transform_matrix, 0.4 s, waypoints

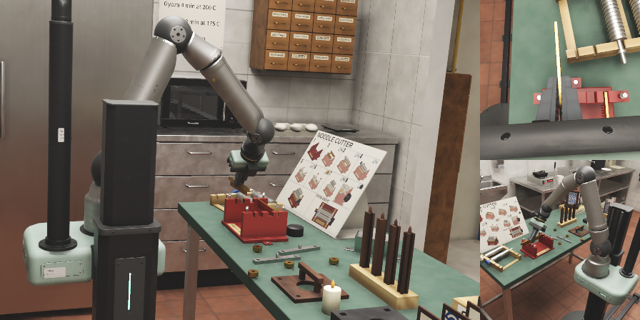R 175 -412 986, 61 0 -79, 0 -100 0, 3. Camera -1562 329 1407, 90 -38 -18, -38 -92 7
matrix: 0.795 0.000 0.607 0.175 0.002 -1.000 -0.004 -0.412 0.607 0.004 -0.795 0.986; gripper: 0.003

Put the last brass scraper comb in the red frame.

matrix: 0.793 -0.044 0.607 0.098 -0.033 -0.999 -0.030 -0.399 0.608 0.004 -0.794 0.972; gripper: 0.000
